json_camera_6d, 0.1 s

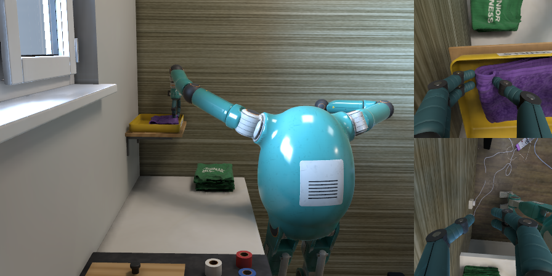R 596 61 2163, -1 98 21, 16 21 -97, 29, tips 0 -24 145, 12 22 147, -12 22 147. L -171 -120 2168, -4 98 19, -11 19 -98, 30, tips 0 25 145, 12 -22 146, -12 -22 147. Base. Camera 702, 1 -98 -21
{"right": {"position": [0.596, 0.061, 2.163], "rotation": [0.988, -0.019, 0.155, 0.156, 0.209, -0.965], "gripper": 0.029, "thumb": [0.000, -0.024, 0.145], "index": [0.012, 0.022, 0.147], "middle": [-0.012, 0.022, 0.147]}, "left": {"position": [-0.171, -0.120, 2.168], "rotation": [0.993, 0.064, -0.096, -0.106, 0.188, -0.976], "gripper": 0.030, "thumb": [0.000, 0.025, 0.145], "index": [0.012, -0.022, 0.146], "middle": [-0.012, -0.022, 0.147]}, "base": [0.000, 0.000, 0.000]}

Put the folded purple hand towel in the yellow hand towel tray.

{"right": {"position": [0.596, 0.061, 2.163], "rotation": [0.988, -0.019, 0.155, 0.156, 0.209, -0.965], "gripper": 0.029, "thumb": [0.000, -0.024, 0.145], "index": [0.012, 0.022, 0.147], "middle": [-0.012, 0.022, 0.147]}, "left": {"position": [-0.170, -0.121, 2.169], "rotation": [0.994, 0.059, -0.096, -0.106, 0.199, -0.974], "gripper": 0.031, "thumb": [0.000, 0.025, 0.145], "index": [0.012, -0.022, 0.146], "middle": [-0.012, -0.023, 0.146]}, "base": [0.000, 0.000, 0.000]}
